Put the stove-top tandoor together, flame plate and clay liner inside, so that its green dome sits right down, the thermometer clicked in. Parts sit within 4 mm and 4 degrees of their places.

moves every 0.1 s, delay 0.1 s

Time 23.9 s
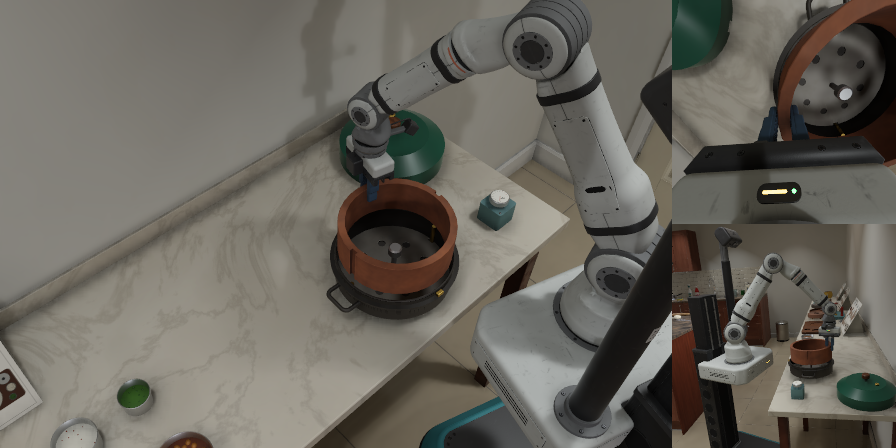C548 R518746488501600500548499412016e574626448

hold
hold
hold
R502496499495500497500
R502496498494501498500
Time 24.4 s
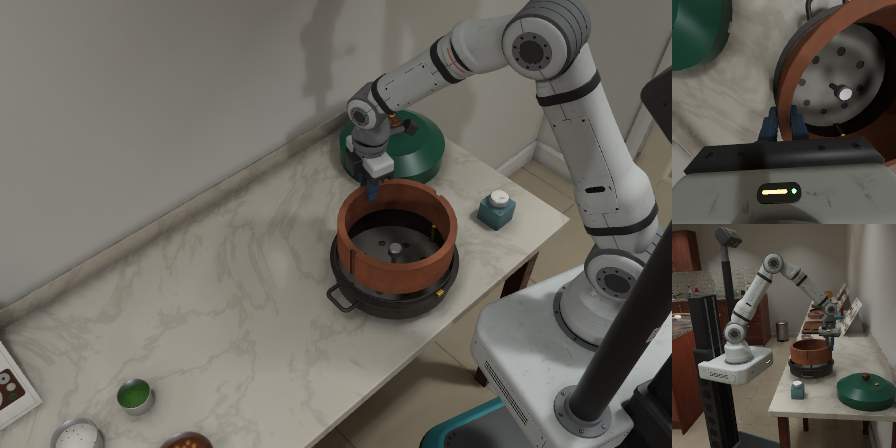C548 R518746488502600500548499412016e574626448

R503498497493501498500
R503499496
R502500497
R502501498495500498500
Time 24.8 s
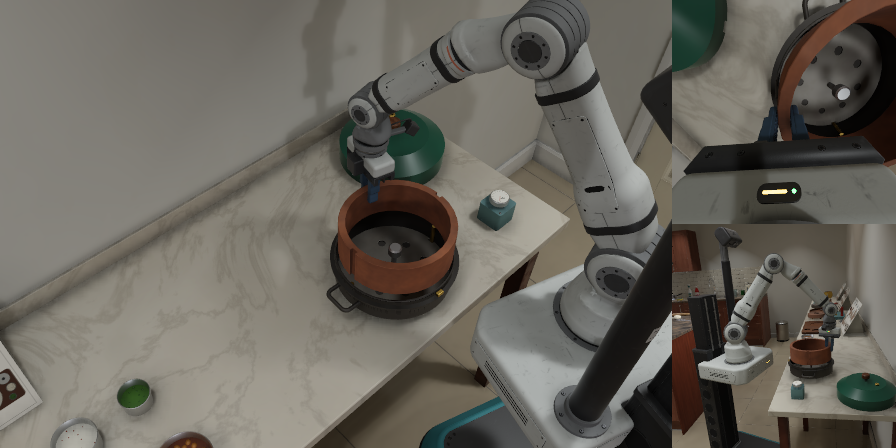C548 R519747487502600497547496412016e574626449

R502501498
R502501499
R501500498
R501500498
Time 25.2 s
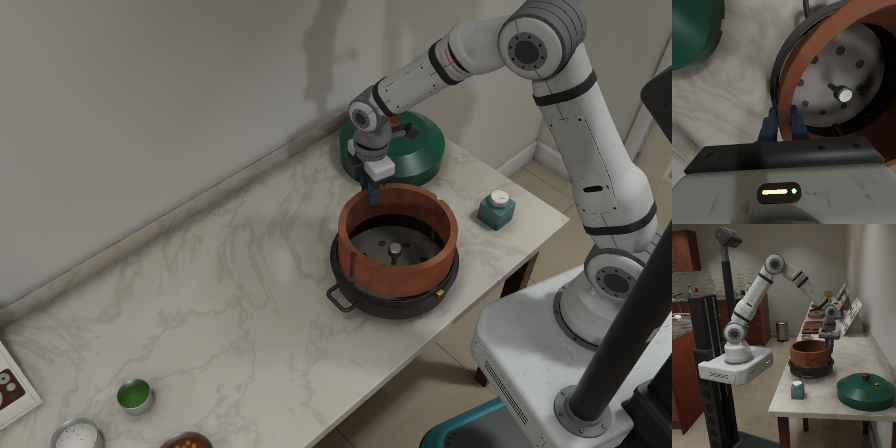C548 R519749487501600496547496412016e573627450

R502500498
R502501499
R502501499
R501500498
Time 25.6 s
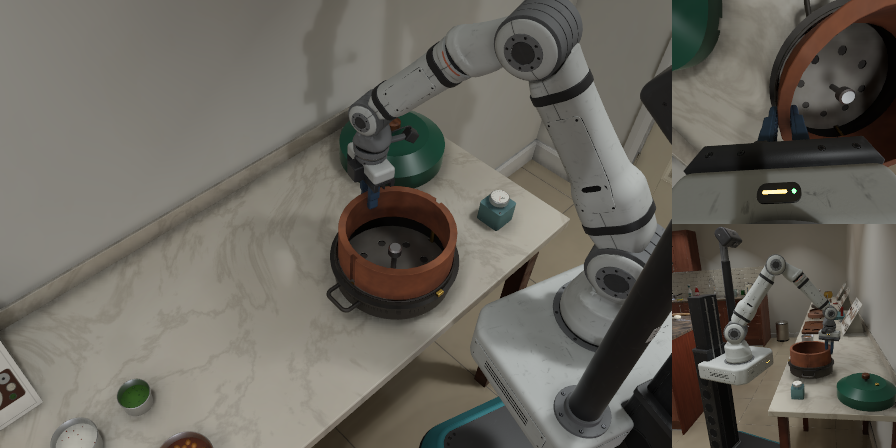C548 R519751487501600497547496412016e572628450

R501500498
R502500498
R502500499
hold
